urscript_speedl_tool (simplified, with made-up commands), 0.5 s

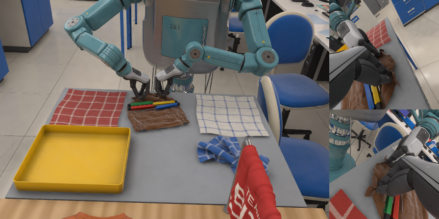R -70 658 1066, 1 100 7, 99 -2 16, 0, tips 13 38 125, 19 49 125, 4 48 126. L 25 657 1092, -4 100 7, 97 2 25, 0, tips 13 -39 125, 19 -50 125, 4 -49 126. Base. Camera 685, 3 56 83, 100 -5 0

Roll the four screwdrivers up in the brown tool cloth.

right: speedl(in_tool([-0.001, -0.001, -0.005, 0.01, 0.03, 0.00]), a=5)
right: rq_move(255)
right: set_thumb([0.000, 0.000, 0.000])
right: set_index([0.000, 0.000, 0.000])
right: set_middle([0.000, 0.000, 0.000])
left: speedl(in_tool([-0.001, 0.000, -0.005, 0.01, 0.01, 0.00]), a=5)
left: rq_move(255)
left: set_thumb([0.000, 0.000, 0.000])
left: set_index([0.000, 0.000, 0.000])
left: set_middle([0.000, 0.000, 0.000])
set_base([0.000, 0.000, 0.000])
